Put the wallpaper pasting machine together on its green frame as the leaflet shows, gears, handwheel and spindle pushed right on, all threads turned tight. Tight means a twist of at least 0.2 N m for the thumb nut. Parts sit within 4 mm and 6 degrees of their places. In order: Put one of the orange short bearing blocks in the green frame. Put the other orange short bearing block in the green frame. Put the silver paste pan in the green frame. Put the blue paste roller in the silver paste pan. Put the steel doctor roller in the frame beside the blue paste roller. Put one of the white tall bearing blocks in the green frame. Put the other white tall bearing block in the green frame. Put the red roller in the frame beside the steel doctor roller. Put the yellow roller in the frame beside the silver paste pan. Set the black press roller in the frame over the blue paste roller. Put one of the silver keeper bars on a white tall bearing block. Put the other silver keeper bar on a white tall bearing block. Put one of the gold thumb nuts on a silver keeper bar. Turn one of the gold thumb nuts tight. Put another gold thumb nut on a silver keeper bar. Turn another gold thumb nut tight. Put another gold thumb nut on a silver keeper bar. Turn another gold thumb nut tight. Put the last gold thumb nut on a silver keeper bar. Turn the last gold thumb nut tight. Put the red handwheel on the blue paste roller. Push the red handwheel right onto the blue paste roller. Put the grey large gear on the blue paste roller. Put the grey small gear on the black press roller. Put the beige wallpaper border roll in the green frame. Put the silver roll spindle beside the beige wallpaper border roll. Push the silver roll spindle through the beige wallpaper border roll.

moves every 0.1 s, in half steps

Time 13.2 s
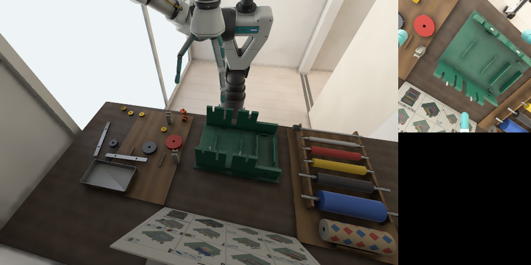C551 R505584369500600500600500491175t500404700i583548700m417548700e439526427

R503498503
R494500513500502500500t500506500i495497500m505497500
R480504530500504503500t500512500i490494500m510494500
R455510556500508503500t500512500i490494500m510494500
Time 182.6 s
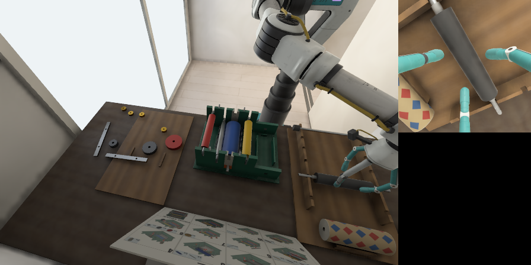C551 R615641309500600500596500529070t500459699i536520699m464521699e551554370

R502538501
R503532503
R503522503
hold
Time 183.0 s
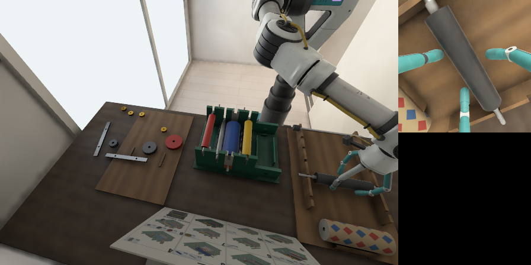C551 R615647309500600500596500529070t500459699i536520699m464521699e551557370

hold
hold
hold
Rt500513500i489494501m513493500
hold
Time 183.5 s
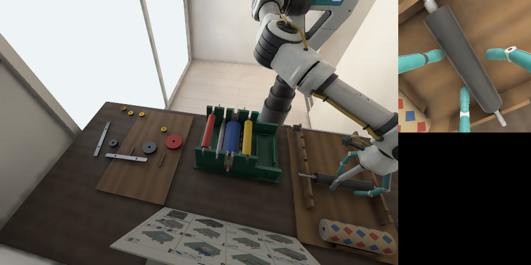C551 R615647309500600500596500529069t500459699i536520699m465521699e551558370

Rt500511500i488494501m510494500
Rt500506500i488493500m506496500
Rt500507500i487493499m507496500
Rt500508500i487493498m509496499
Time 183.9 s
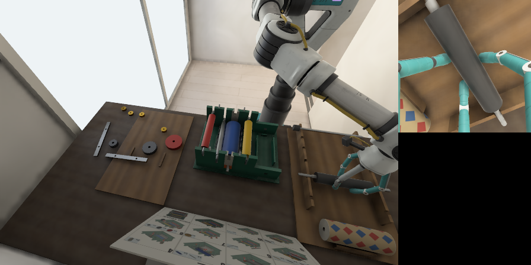C551 R615647309500600500596500529045t500472700i526515701m475513700e551558370

Rt500509499m509498498
Rt500509498m508500497
Rt500508497m507502497
hold
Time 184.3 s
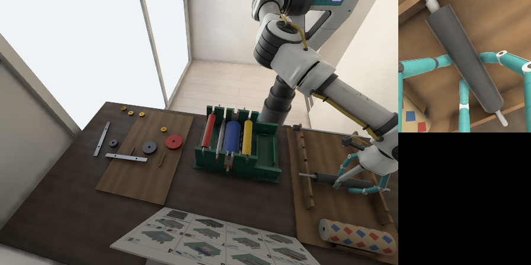C551 R615647309500600500596500529041t500475700i526516702m478512699e551558370

hold
hold
R503476503
R503452503
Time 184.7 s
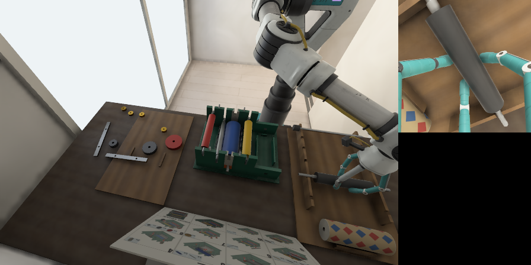C551 R615647309500600500596500529041t500476699i526516702m478513699e551557370

R502426504
R499410504
R492390506
R483376511
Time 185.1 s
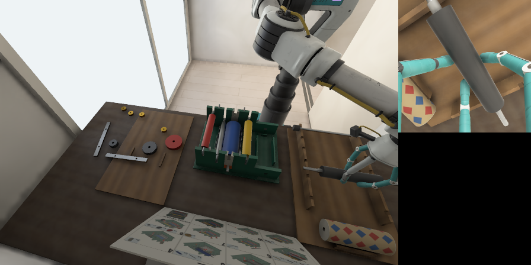C551 R615635309500600500596500529041t500476699i527517703m478513699e549551370

R462376523500490500500
R441390536502476501500
R411422553502454501500
R384454567500436503500e375472549
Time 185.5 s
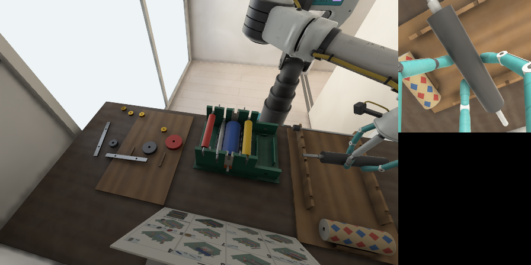C551 R606617314500600499592500539041t500476699i526517703m478513699e539541374

R365478577500424503500e358484563
R357490583500418503500e356490575
R357496583500416503500
R357496583500414503500
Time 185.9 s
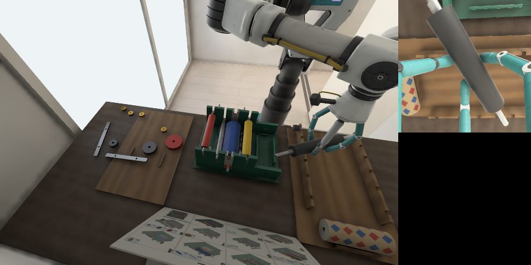C551 R583615326499600498567502575041t500476699i526517703m478513699e515538385

R357496583500414503500
R354496584500414503500
R355496585502414504500
R355496585502414504500
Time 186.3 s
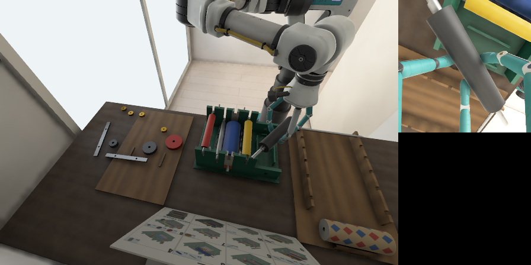C551 R559615339499600497524503597041t500476699i526517703m478513699e495540403

R357496583502416504500e405518632
R361498582500418503500e417514636
R387514567500434503500
R418530548500452503500
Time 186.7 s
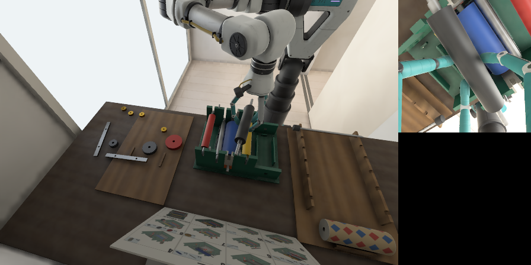C551 R536615352500600496480504598041t500476699i527517703m478513699e481543424

R454548530500472503500
R481550513
R496536505
hold
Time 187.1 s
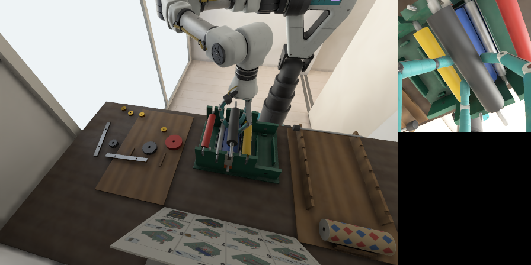C551 R530623355499600496468504595041t500476699i527517703m478513699e478546429

R503504503
hold
hold
hold
hold
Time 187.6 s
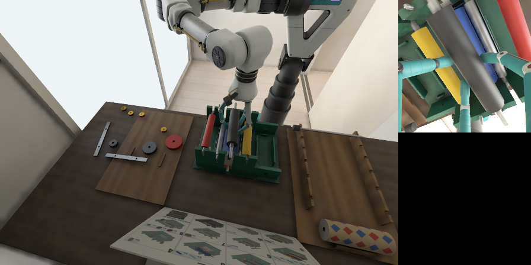C551 R530624355499600496468504595041t500476699i527517703m478513699e478547429

R503496500503502500500
R503496497503504500500
hold
hold
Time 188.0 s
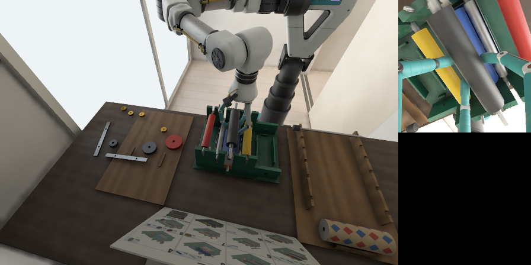C551 R530625355499600497469502595041t500476699i527517703m478513699e478547428

R503494500500502500500
hold
hold
hold
R503498503
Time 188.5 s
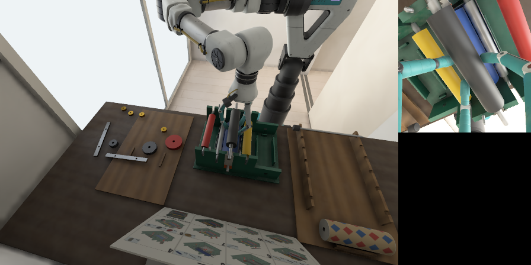C551 R530624355500600497470503595041t500476699i527517703m478513699e478547428

R503500503499500502500
R502504501
R502506501
R503506503
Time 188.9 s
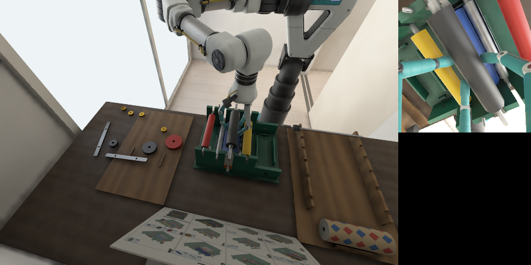C551 R530626354499600497470503595041t500476699i527517703m478513699e478547428

R503504503
R505502504
R503500505
R503500505
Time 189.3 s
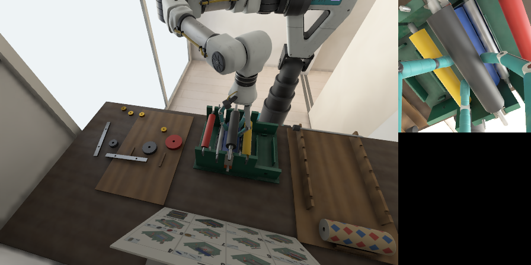C551 R530627355499600497470503595041t500476699i526517703m478513699e478548428

R503500505
R503502503
R503504503
R502506501503500500500
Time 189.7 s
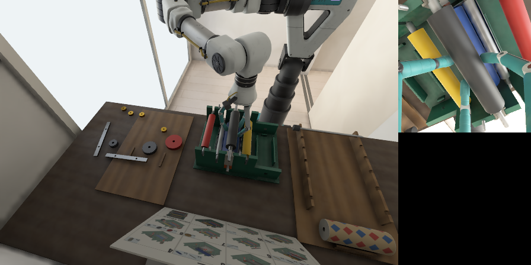C551 R530628355499600497470503595041t500476699i527517703m479513698e478548428

R502506501504500498500
R503504500506500500500
R503502500
R503500500503500500500
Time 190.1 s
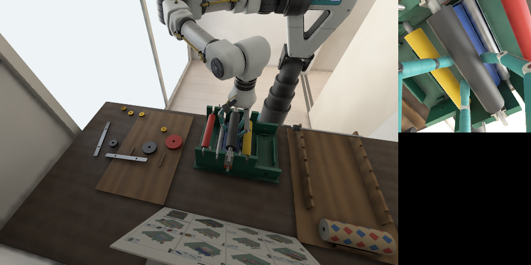C551 R530629355500600500470500595041t500477699i527517703m479513698e479549427

hold
hold
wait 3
R503504500
R503514500502500501500
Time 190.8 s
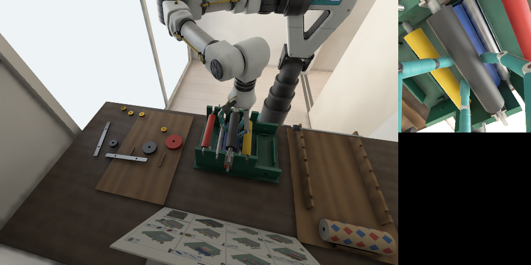C551 R530630355500600500470500595041t500477699i527517703m479513698e479549427

R503518500
R502516501
R502508501
hold
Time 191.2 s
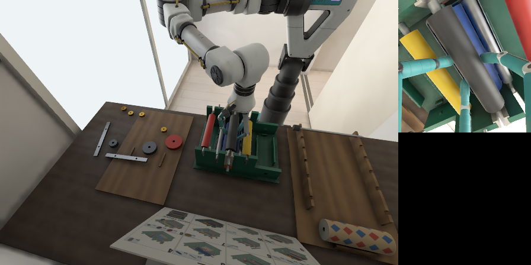C551 R530633355500600501470499595041t500477699i527517703m478513698e479550426

hold
hold
R502498501t500497501i490493498m499500501
Rt500499500i497498499
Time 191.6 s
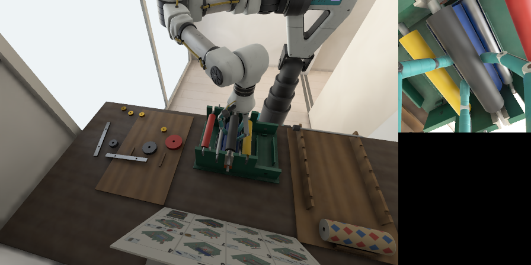C551 R530633355500600501470499595043t500475699i526516703m477513699e479550426

Ri501500500m500501500
Rt500501499i502501500m500501499
Rt500499500i502501500m499502499
Rt500498500i502501500m498502500
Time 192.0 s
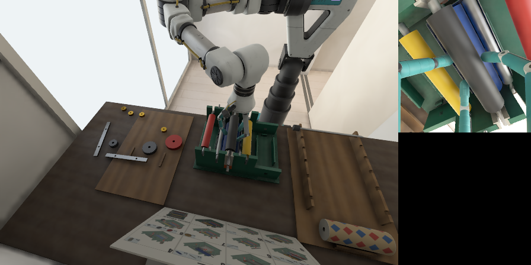C551 R530634355500600501470499595046t500474699i529518703m476514698e479550426

Rt500494500i505503499m495504500
Rt500488501i505502498m492505501
Rt500491501i503501498
Rt500496500i500499498m497501500
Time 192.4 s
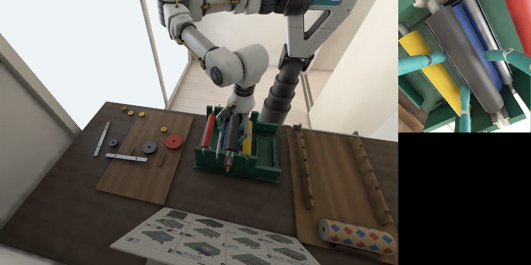C551 R530634355500600501470499595062t500464700i533520701m469518699e479550426

Ri499499499
Ri499499499
R504494501m500500501
R504484501i499499500
R504468501
R503452503
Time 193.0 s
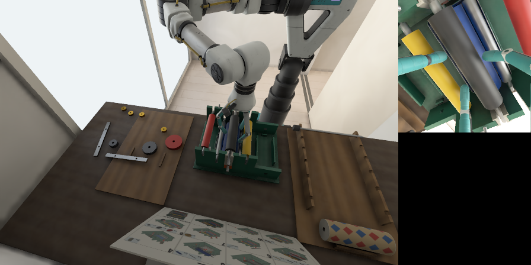C551 R530631355500600501470499595060t500464699i531518700m469518700e479550426

R503440503
R503444503
R502452501e499480504
R502470501
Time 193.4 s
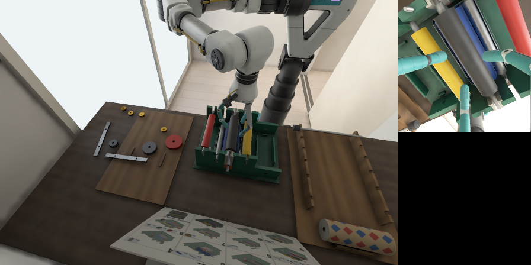C551 R530623355500600501470499595060t500464699i531518700m469518700e479547427

hold
hold
hold
hold
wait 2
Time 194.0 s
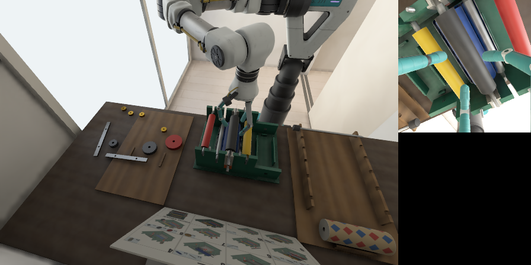C551 R530622355500600501470499595060t500464699i531518700m469518700e479546427

R504498501
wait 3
R503478503
R503460503
R504446501
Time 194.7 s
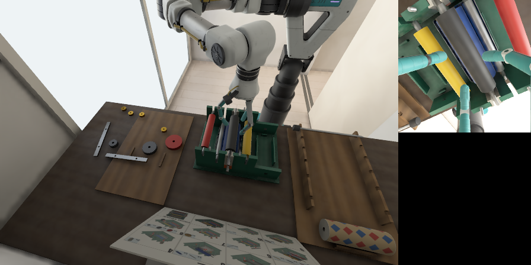C551 R530620355500600501470499595060t500464699i531518700m469518700e479545427

R503446503
R502460501
hold
hold
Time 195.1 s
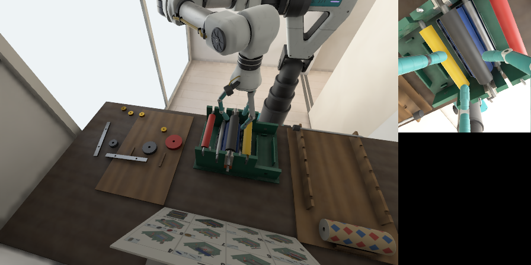C551 R530613355500600501470499595060t500464699i531518700m469518700e479543427

hold
hold
hold
B498494500
B495483500
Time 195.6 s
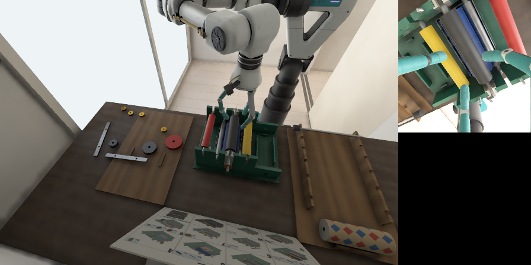C551 R530613355500600501470499595060t500464699i531518700m469518700e479543427

B492469500
B490457500
B487448500
B486442500
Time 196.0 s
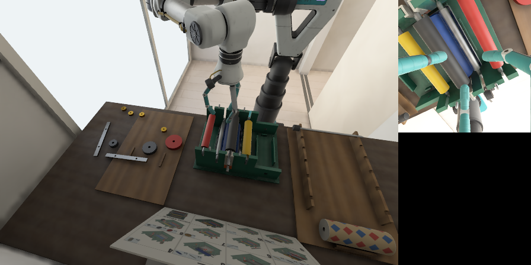C551 R519612361499600501470499595060t500464699i531518700m469518700e463543436

B485440500
B485441500
B485444500
B487450500
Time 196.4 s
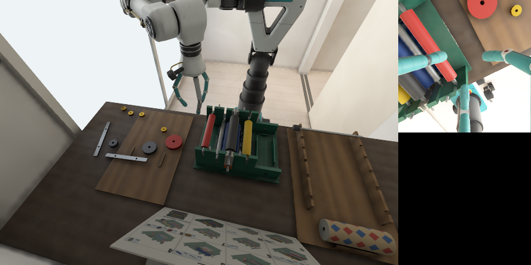C551 R490613375500600501470499595060t500464699i531518700m469518700e440543447

B489458500
B492469500
B495481500
hold
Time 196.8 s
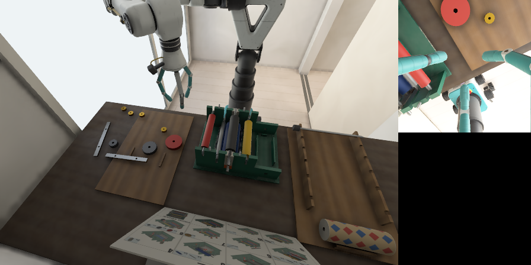C551 R478613382500600501470499595060t500464699i531518700m469518700e428542452

hold
hold
hold
hold
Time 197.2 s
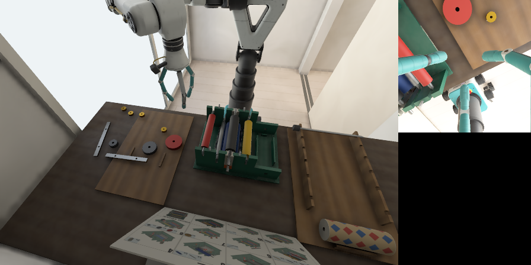C551 R480612381499600501470499595060t500464699i531518700m469518700e428542452

hold
hold
hold
hold
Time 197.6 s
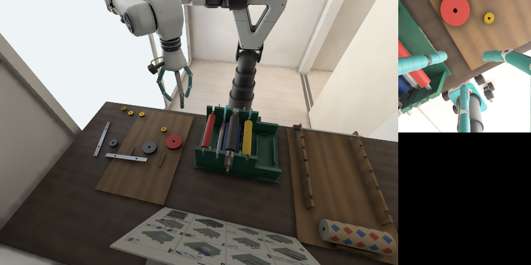C551 R478613382500600501470499595060t500464699i531518700m469518700e427543453

hold
R485506490498504499500t500503501i496498500m504498500
R462518476498510499500t500509501i492495500m509495500
R430532456498520496500t500510500i495497500m505497500
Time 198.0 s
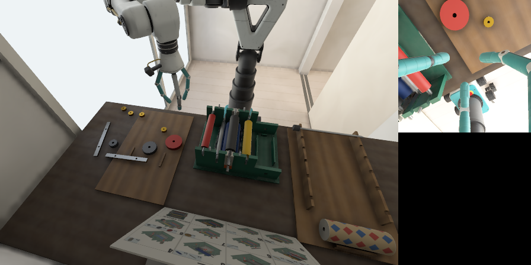C551 R475614379501600500473500596047t500470700i526515700m475515700e427543454

R404546443497526495500t500506500i495497500m505497500
R385554429495532493500t500505498i494497498m506496498
R373560424494534492500t500512496i483490495m517490495
R368562421494536492500t500500501i499500500m500499500
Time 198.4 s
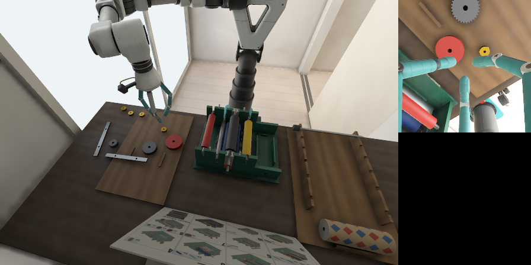C551 R460622369505600499488502599028t500479698i517510697m483510698e427548454

R367564419495536493500t500496502i505503502m495503502
R365564418495538493500
R368564418494536495500
R374560423492536494500
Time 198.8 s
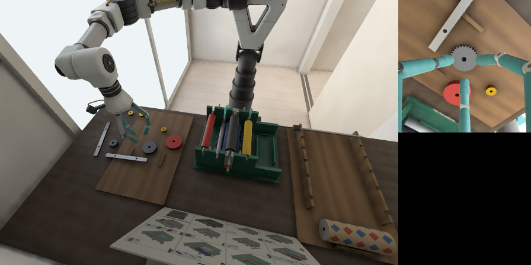C551 R438633355509599496508503600037t500475700i522513699m479512700e429554448

R386556430493532496500
R418552449494524498500
R453548469
R482534487
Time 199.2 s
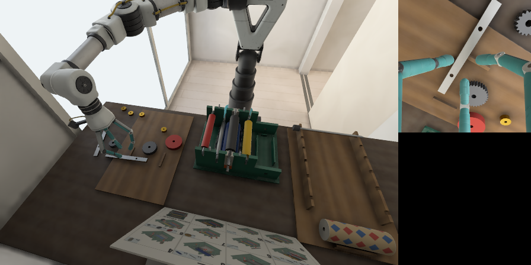C551 R422643345511599492523505597038t500475700i522513699m479512700e435560439

hold
hold
hold
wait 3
R503494503
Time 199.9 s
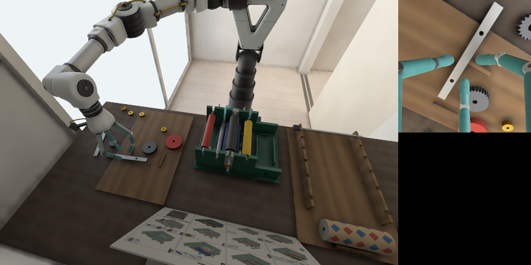C551 R421645345511599491524506597038t500475700i522513699m479512700e435561438

hold
hold
hold
R505514504
R505532504
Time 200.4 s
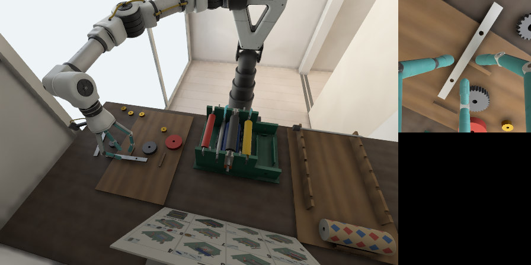C551 R421645345511599491524506597038t500475700i522513699m479512700e435561438

R505546504
R503546503
R505532504
R503516503
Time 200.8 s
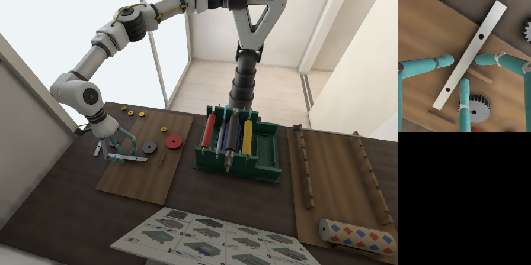C551 R422652345511599491524506597038t500475700i522513699m479512700e436565438

hold
hold
hold
hold
Rt500509501i493496500m506496500
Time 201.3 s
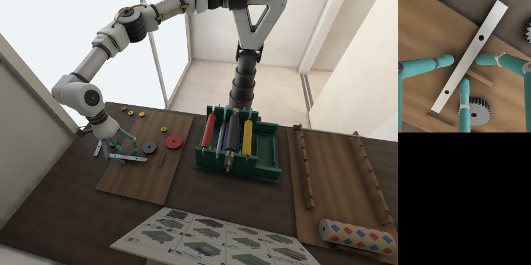C551 R422653345511599491524506597038t500475700i522513699m479512700e436565438

hold
Rt500510500i495497500m505497500
Rt500512499
Rt500513499i499498500m502499500
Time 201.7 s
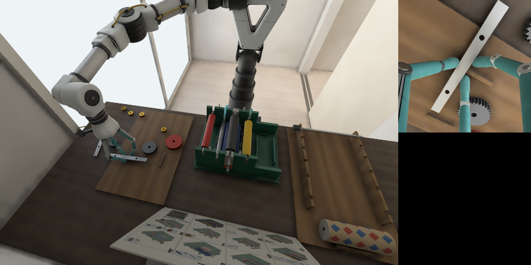C551 R422653345511599491523506597023t500485701i516511700m484510700e436565438

Rt500513498i498496500m503497499
Rt500517495i497493499m504494498
Rt500520493i496490498m504490497
Rt500520493i496487497m504487497
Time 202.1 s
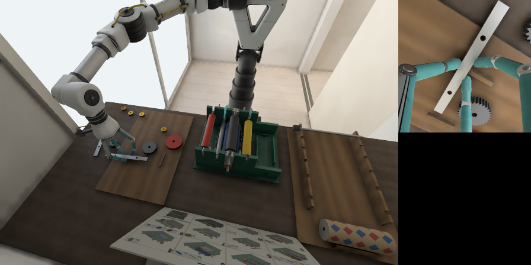C551 R422653345511599491524506597022t500488702i516512700m485512700e436565438

Rt500520492i495485496m504485496
hold
hold
hold
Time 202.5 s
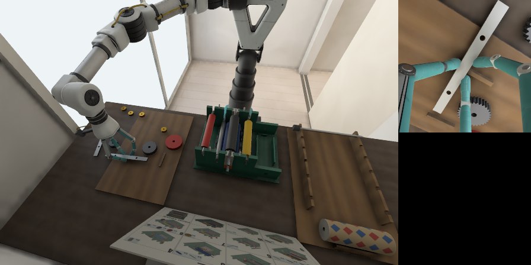C551 R422653345511599491524506597021t500487701i516510700m485511699e436565438

R503476503
R503456503e500478497
R506430502
R509412502
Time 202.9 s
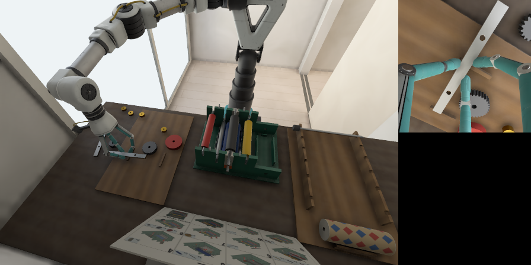C551 R422648345511599491523506597021t500487701i516510700m485511699e435562439

R521396500
R537386497
R570398491
R604420488500500503500
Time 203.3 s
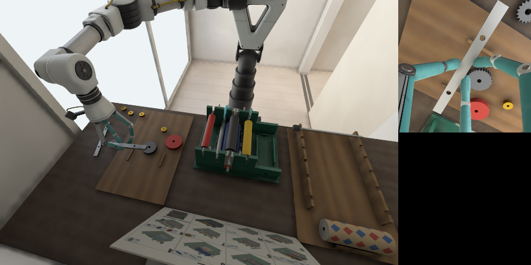C551 R428630344510599491524506597021t500487701i516510700m485511699e434554440

R635444483502500504500
R650460480503500505500
R659468479503500505500
R661472479503500505500
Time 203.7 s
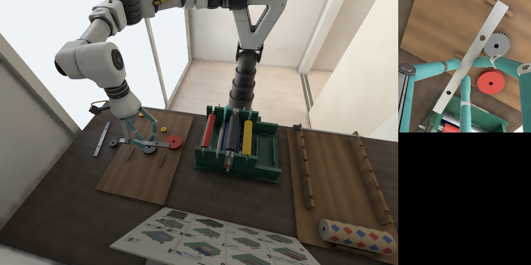C551 R448625341508599492523506597021t500487701i516510700m485511699e436550437

R661472479503500505500e544478445
R663474477503500505500e550476443
R663472477500500506500
R661474479500500506500
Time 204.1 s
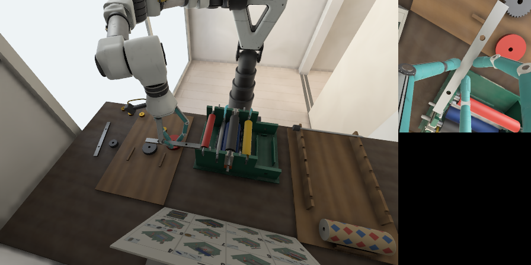C551 R477620337504600493523506597021t500487701i516510700m485511699e444546427

R661474479502500504500
R661472479503500505500
R659472479503500505500
R652476481500500506500
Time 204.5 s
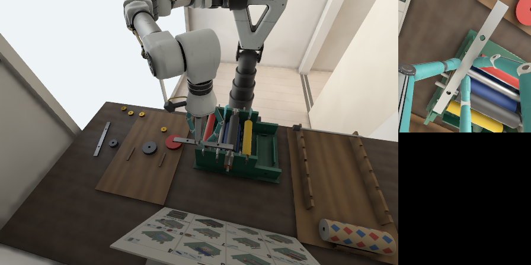C551 R503616333501600495523505597021t500487701i516510700m485511699e456542416

R625488485500500506500
R594502490
R556518495
R528532498
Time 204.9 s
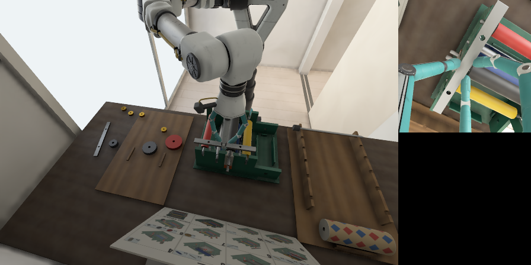C551 R517617331498600495523505597021t500487701i516510700m485511699e467542409

R510528501
hold
hold
hold
hold
